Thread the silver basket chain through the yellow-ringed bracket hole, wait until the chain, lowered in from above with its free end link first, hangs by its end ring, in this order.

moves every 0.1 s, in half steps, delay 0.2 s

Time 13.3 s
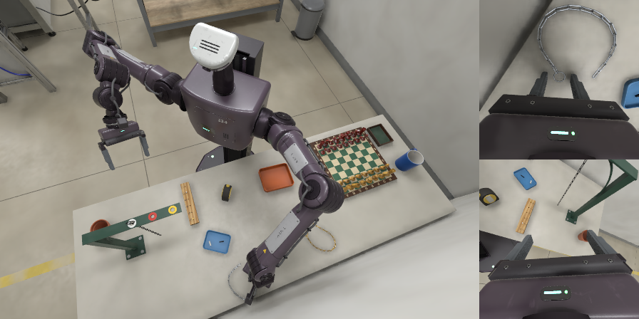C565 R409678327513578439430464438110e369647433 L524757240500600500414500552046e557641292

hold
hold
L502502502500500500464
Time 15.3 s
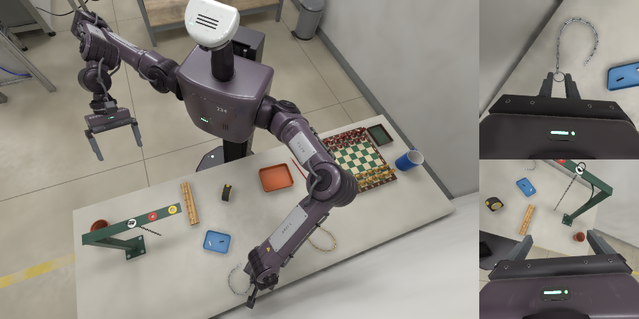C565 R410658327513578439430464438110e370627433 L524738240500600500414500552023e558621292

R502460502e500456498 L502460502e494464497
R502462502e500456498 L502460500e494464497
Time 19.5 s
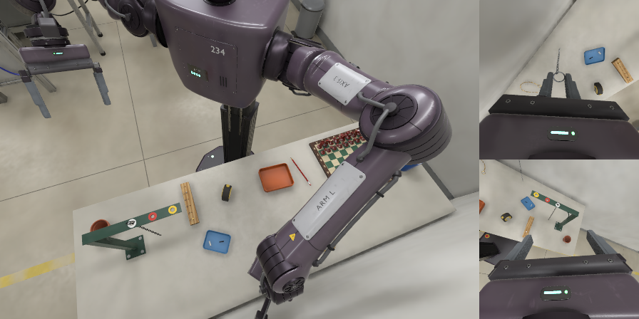C565 R409607326513578439430464438110e369576433 L524675241500600499414500551023e563564296

L499420518493496503500
L497414522491496503500
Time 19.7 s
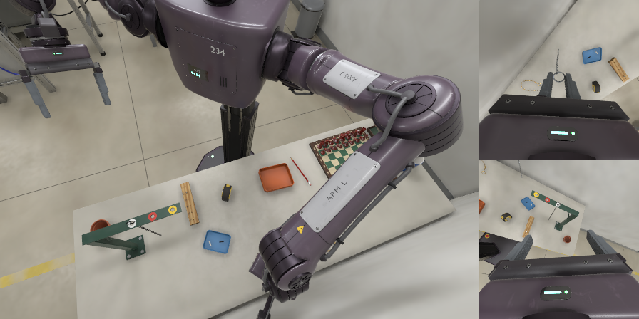C565 R410607326513578439430464438110e369576433 L524667242498600497413500550023e566560299

L498410526491494503500
L497406530491492505500
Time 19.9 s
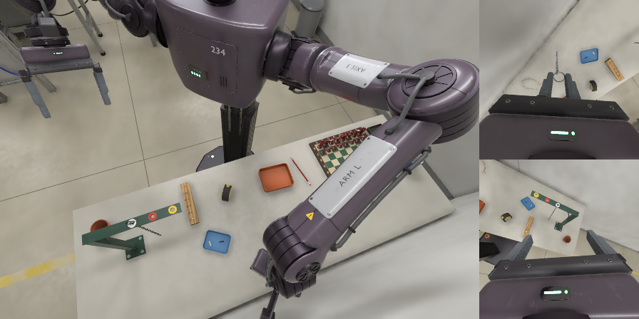C565 R410607326513578439430464438110e369576433 L523658244497600494413501549023e570556304

L497402534491492507500
L498402536489494504500
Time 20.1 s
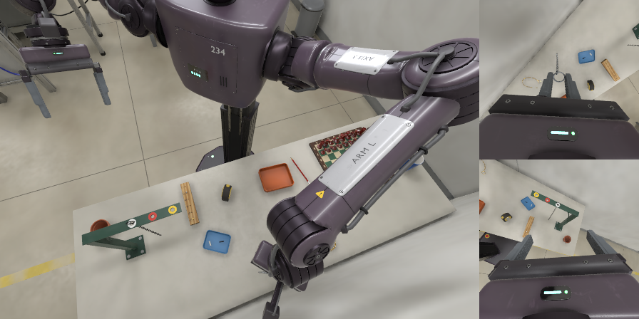C565 R409607326513578439430464438110e369576433 L523648246496599490411501546023e575553309

L498404538489494504500
L496404540491494505500
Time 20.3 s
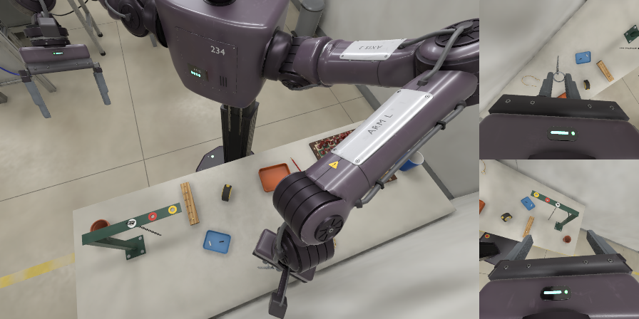C565 R409607326513578439430464438110e369576433 L522637250493599486410500544023e579550316

L497404542491494505500
L497404542491494505500
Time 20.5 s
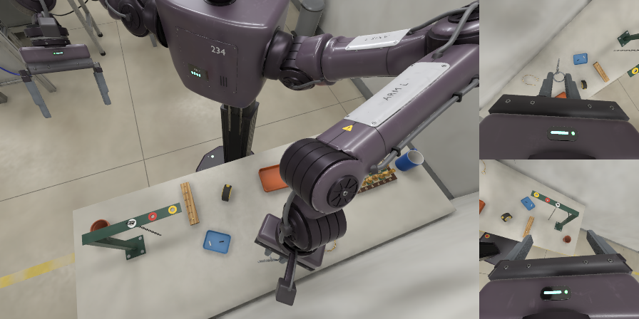C565 R410607327513578439430464438110e369576433 L522626254492598481409501542023e582548321

L497406544493494503500e500470551
L495414542496496501500e489458559
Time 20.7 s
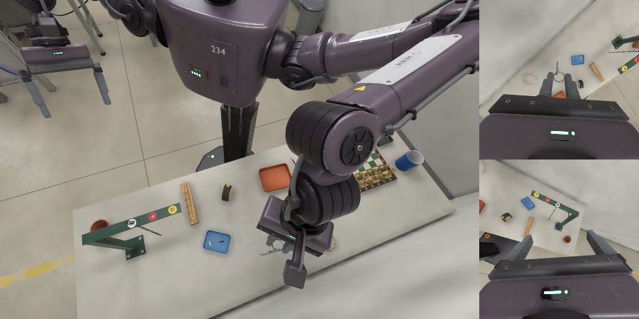C565 R409607326513578439430464438110e369576433 L522615259491597477408500539023e585546327

L496422538496498501500e487462555
L497432532496498501500e489476541
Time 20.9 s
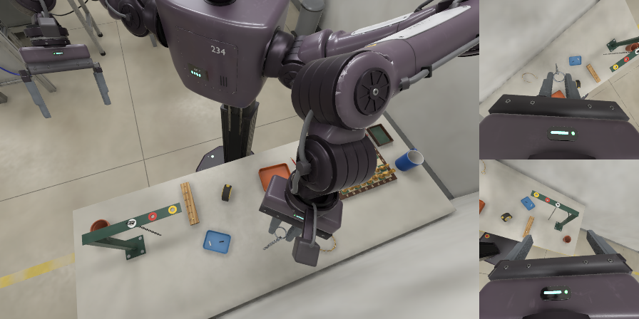C565 R410607326513578439430464438110e369576433 L522605263490596475407500537023e584542334

L498442528498498502500
L501452522
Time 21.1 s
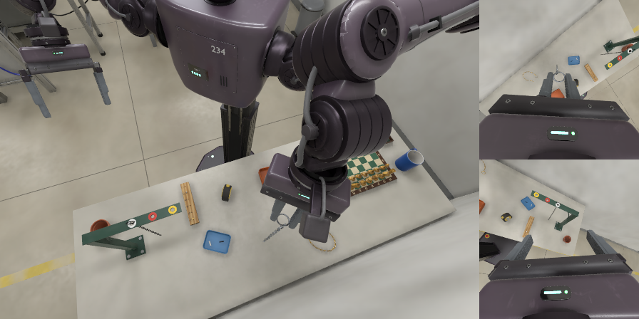C565 R409607327513578439430464438110e369576433 L521597267490596473407501537023e583539339

L501462518
L502474514
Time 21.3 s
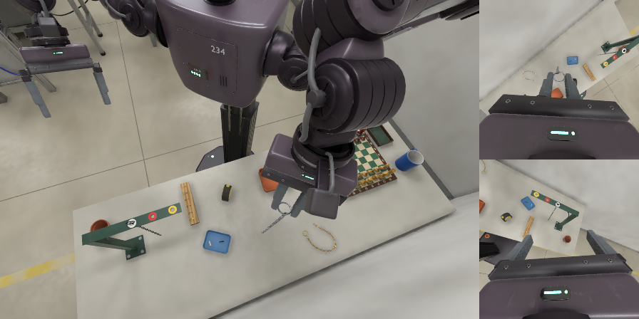C565 R409607327513578439430464438110e369576433 L521591270489595472407500536023e582538342

L500482510
hold
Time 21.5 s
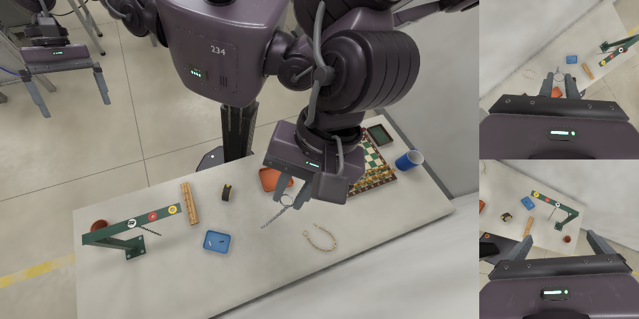C565 R409607326513578439430464438110e369576433 L521587272489595472407500536023e581537343

hold
hold
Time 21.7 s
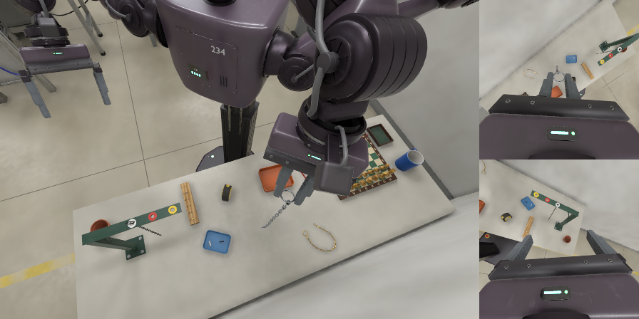C565 R409607327513578439430464438110e369576433 L520586273489595472407500536023e581536344

hold
hold
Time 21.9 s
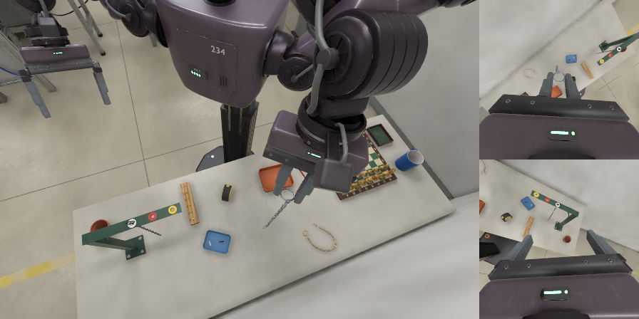C565 R409607327513578439430464438110e369576433 L520586273489595472407500536023e581536344

L504500503
hold
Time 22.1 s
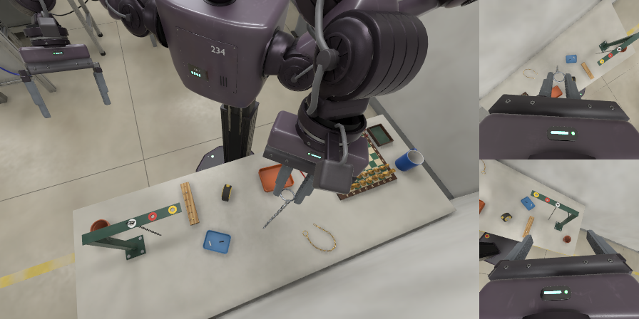C565 R409607326513578439430464438110e369576433 L520586273489595472407500536023e581536344

hold
hold
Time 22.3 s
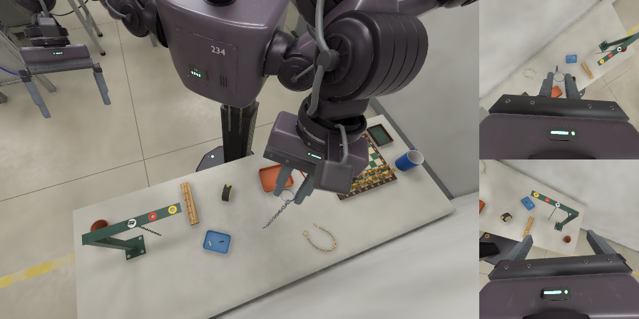C565 R409607327513578439430464438110e369576433 L521586273489595472407500536023e581537344

B500500498
B499498489
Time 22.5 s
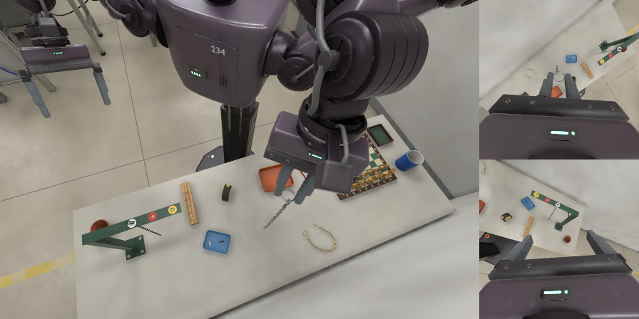C565 R409607327513578439430464438110e369576433 L521586273489595472407500536023e581537344

B497496474
L499498506 B496494459
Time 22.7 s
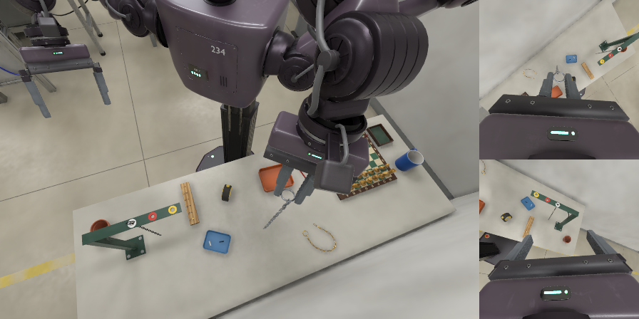C565 R409607327513578439430464439110e369576435 L520586272489595472407500537023e580537343

L496496510498500500500 B494492447
L497496508 B493491439
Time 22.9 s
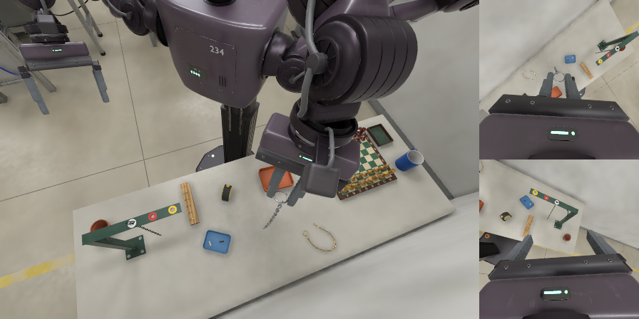C565 R406607332510578439427464442110e371576444 L514586272488596473409500541023e576537339

B493490433
B493490430
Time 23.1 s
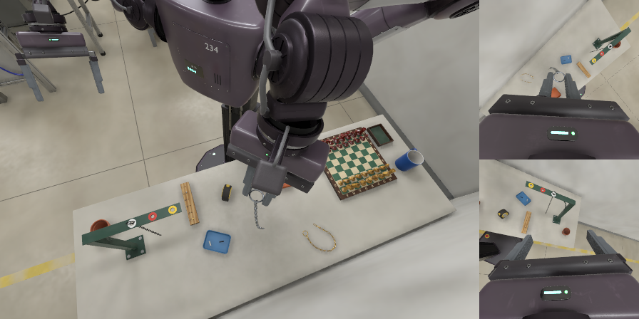C565 R399607342504578438422464449110e375576457 L501586273485595474413500549023e569537334

B492490431
B493491436
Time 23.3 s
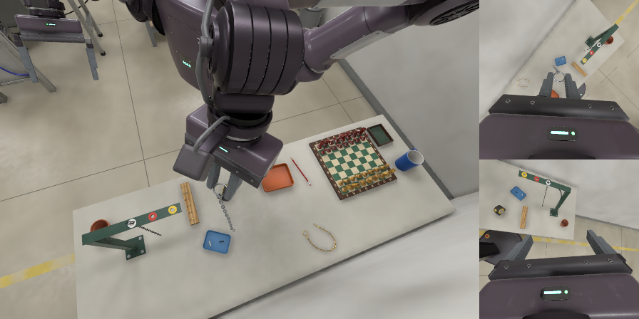C565 R391607355498578438417464457110e380576472 L486586276483595475419500558023e560537328

B494492444
B495494455
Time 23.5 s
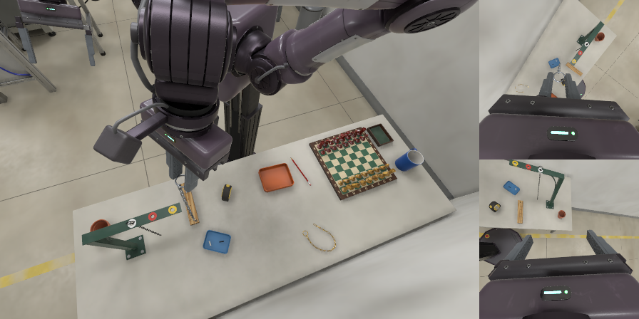C565 R386607369491578438413464467110e387576486 L472586279480595477425500566023e552537324

B496495468
B498497483
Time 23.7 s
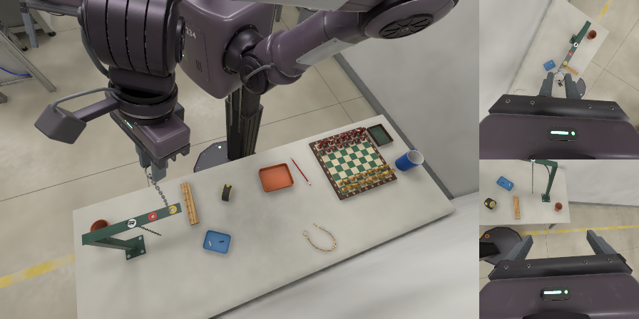C565 R383607380486578439411464474110e393576495 L461586284479595479431501572023e545537322

hold
hold
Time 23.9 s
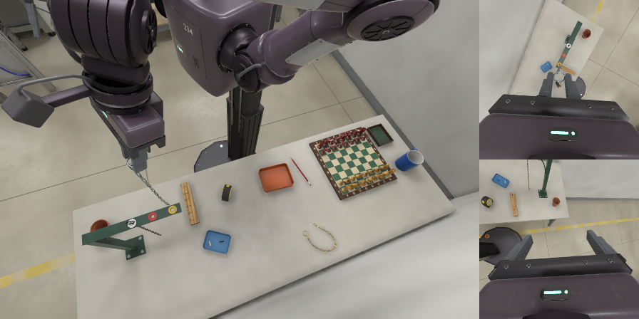C565 R382607386484578440409464478110e396576499 L456586286478595480434501575023e542537321

hold
hold
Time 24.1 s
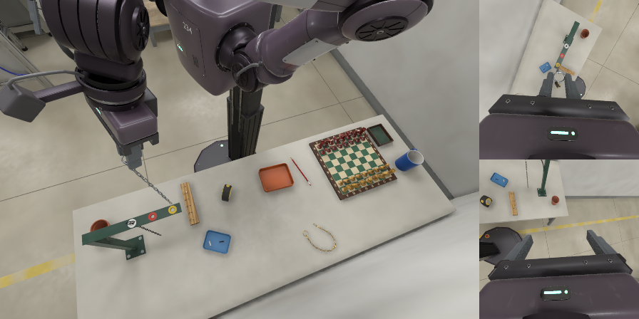C565 R382607386483578440409464478110e396576498 L455586286477595480434501575023e542537321

hold
hold
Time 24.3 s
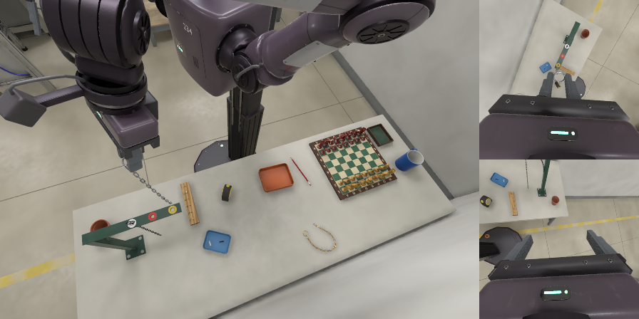C565 R382607385483578440409464478110e396576498 L456586285477595480434500575023e542537321

hold
hold
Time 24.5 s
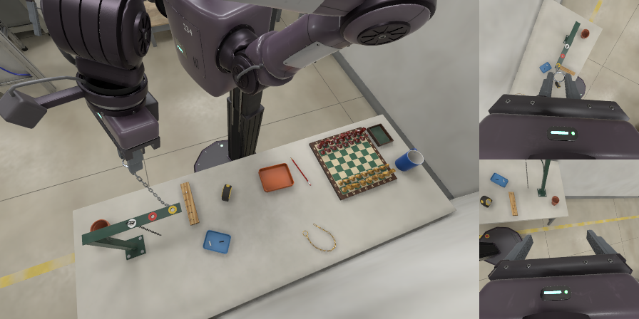C565 R382607385483578440409464478110e396576498 L456586286477595480434500575023e543537321

hold
hold
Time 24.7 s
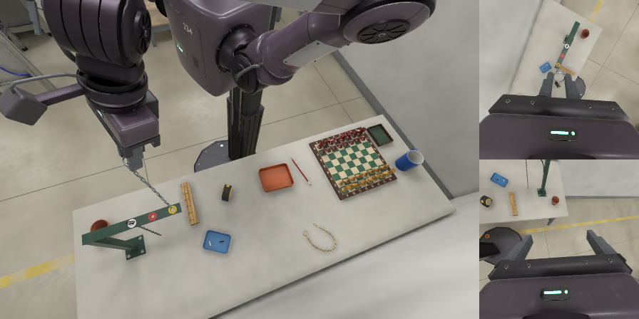C565 R382607386483578440409464478110e396576498 L456586286477595480434500575023e543537321

hold
hold
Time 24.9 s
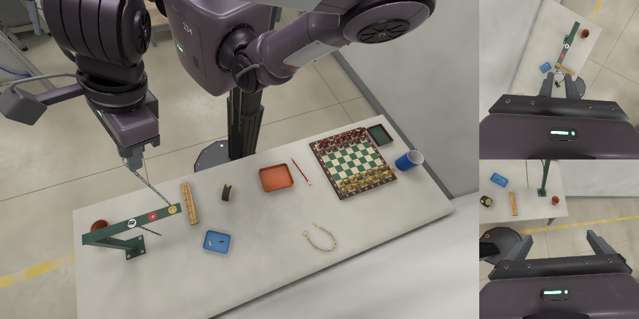C565 R382607385483578440409464478110e396576498 L456586286477595480434500575023e543537321

hold
hold
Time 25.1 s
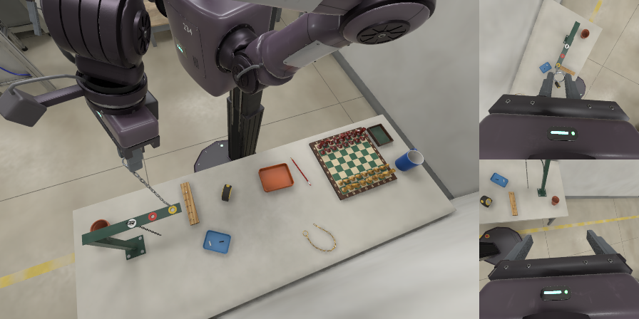C565 R382607385483578440409464478110e396576498 L456586286477595480434500575023e543537321

hold
hold
